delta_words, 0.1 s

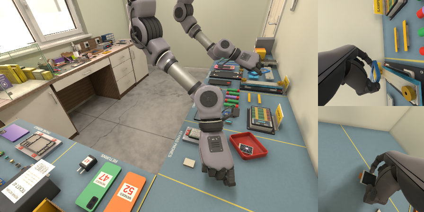R 131 429 242, 0 100 1, 3 1 -100, 17, tips 15 23 108, 23 68 109, 5 44 67, -11 40 60, -27 38 55. L 482 352 745, 73 64 24, -39 11 91, 27, tips 15 -18 124, 23 -74 126, 5 -45 62, -12 -43 56, -28 -40 51. Base. Camera 464, -6 57 82, 99 10 0

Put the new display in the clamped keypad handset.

R right 2 up 11 away 11 ccw 18 close 15t501509498i500492497m500500497r500501498l500501499 L right 0 close 15t502477495i498523494m500501501r500501501l500500500 B500500500
